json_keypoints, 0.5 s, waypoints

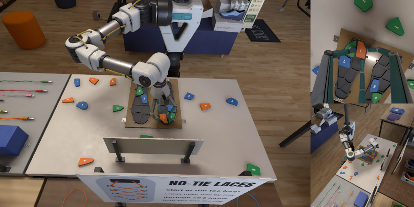R 500 -99 32, 9 11 -99, -21 -97 -13, 44, tips 0 -29 200, 25 14 200, -24 14 199. Base. Camera 992 -161 733, -63 3 -78, 1 100 3
{"arm": {"points": [489.6, -112.1, 151.2, 506.7, -67.7, 36.5, 493.4, -129.9, 28.4], "thumb": [0.0, -28.7, 199.7], "index": [24.7, 14.4, 200.1], "middle": [-24.4, 14.2, 199.1]}, "base": [0.0, 0.0, 0.000]}

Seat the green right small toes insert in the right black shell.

{"arm": {"points": [492.6, -122.5, 167.2, 504.6, -87.2, 48.2, 484.8, -152.2, 46.3], "thumb": [0.0, -30.7, 199.7], "index": [25.8, 14.9, 200.0], "middle": [-25.6, 14.6, 199.6]}}
